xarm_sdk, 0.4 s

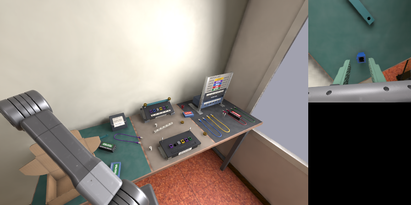R 640 333 62, 0 -1 -100, -89 45 0, 38. Base. Camera -87 -33 731, 75 -33 -57, -40 -92 0
arm.set_servo_cartesian([639.5, 333.2, 61.9, -179.9, -0.3, -116.6])
arm.set_gripper_position(294)
base.move(0.0, 0.0, 0.0)

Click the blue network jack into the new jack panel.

arm.set_servo_cartesian([638.0, 336.1, 51.8, -179.8, -0.3, -116.6])
base.move(0.0, -0.2, 0.0)
